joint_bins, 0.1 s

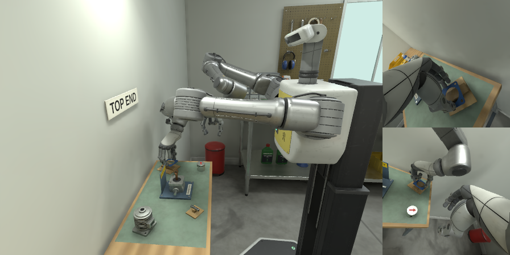R joints 104 48 -83 137 -104 100 -48, 417 -108 166, 0 0 -100, 92 -40 0, 52, tips 13 17 134, 26 85 136, 6 85 135, -11 43 71. L joints 96 16 -93 68 -103 100 -45, 626 -24 48, 0 0 -100, -42 -91 0, 46, tips 11 -7 134, 25 -71 134, 7 -67 138, -11 -45 62. Torso joints 714. Base. Camera 379 837 522, 14 -93 -33, -99 -14 -3

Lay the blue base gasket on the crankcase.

127 128 127 128 127 128 129 128 128 128 128 128 128 128 128 128 128 128 128 128 132 135 124 141 138 130 141 76 128 128 128 128 128 128 128 128 128 128 128 128 129 128 128 128
